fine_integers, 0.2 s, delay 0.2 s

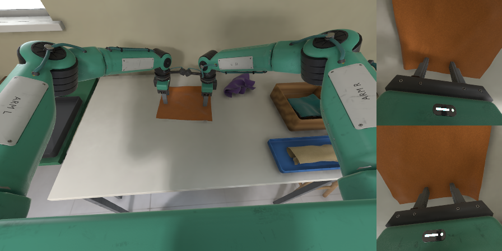R 710 -118 13, 0 0 -100, 99 -10 0, 54. L 737 79 14, 1 0 -100, -99 10 -1, 55. Head -3 53. Camera 128 -4 573, 60 -3 -80, -5 -100 0
70953,-11783,1344,-23317,-20997,-47,5436,73713,7895,1356,-21061,23301,-109,5450,-496,9227

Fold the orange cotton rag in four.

70925,-11795,757,-23264,-20953,47,4737,73719,7971,857,-21064,23288,-131,4752,-488,9227
